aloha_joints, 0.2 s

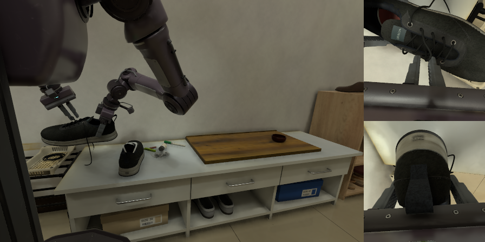R joints 27 31 -34 99 -74 -35 22, 489 -74 568, 24 42 -88, -97 0 -26, 81. L joints 62 38 -73 106 -66 -28 157, 498 31 631, 32 -34 -88, -16 90 -41, 14. Torso joints 470. Base. Camera -331 -235 808, 93 -25 -25, -25 -97 2
[1.080, 0.658, -1.267, 1.850, -1.146, -0.481, 2.735, 0.12, 0.465, 0.548, -0.591, 1.723, -1.290, -0.618, 0.379, 0.74, 0.470, 0.000, 0.000, 0.000]

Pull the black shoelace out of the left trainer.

[1.075, 0.662, -1.266, 1.854, -1.136, -0.486, 2.736, 0.14, 0.462, 0.552, -0.587, 1.727, -1.286, -0.609, 0.372, 0.65, 0.470, 0.000, 0.000, 0.000]
